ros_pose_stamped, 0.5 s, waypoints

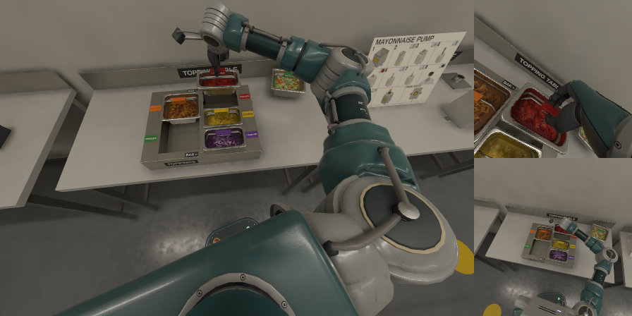R 673 -166 218, 3 -1 -100, 96 -26 3, 13, tips 15 32 124, 24 60 125, 6 59 125, -10 43 56, -22 42 51. Base. Camera 113 -26 618, 41 -16 -90, -37 -93 0
pose: {position: {x: 0.6734, y: -0.1661, z: 0.2183}, orientation: {x: 0.794, y: 0.608, z: 0.010, w: 0.012}}
gripper: {position: 0.0126}
thumb: {thumb_x: 0.0153, thumb_y: 0.0319, thumb_z: 0.1239}
index: {index_x: 0.0238, index_y: 0.0597, index_z: 0.1250}
middle: {middle_x: 0.0057, middle_y: 0.0593, middle_z: 0.1254}
ring: {ring_x: -0.0102, ring_y: 0.0434, ring_z: 0.0558}
little: {little_x: -0.0218, little_y: 0.0417, little_z: 0.0511}
base: {forward: 0.0000, left: 0.0000, turn_left: 0.000}

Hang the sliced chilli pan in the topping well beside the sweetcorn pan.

pose: {position: {x: 0.6805, y: -0.1612, z: 0.1926}, orientation: {x: 0.794, y: 0.608, z: 0.014, w: 0.014}}
gripper: {position: 0.0000}
thumb: {thumb_x: 0.0172, thumb_y: 0.0536, thumb_z: 0.1160}
index: {index_x: 0.0220, index_y: 0.0511, index_z: 0.1219}
middle: {middle_x: 0.0053, middle_y: 0.0478, middle_z: 0.1201}
ring: {ring_x: -0.0103, ring_y: 0.0437, ring_z: 0.0555}
little: {little_x: -0.0211, little_y: 0.0408, little_z: 0.0519}
base: {forward: 0.0001, left: 0.0001, turn_left: 0.000}
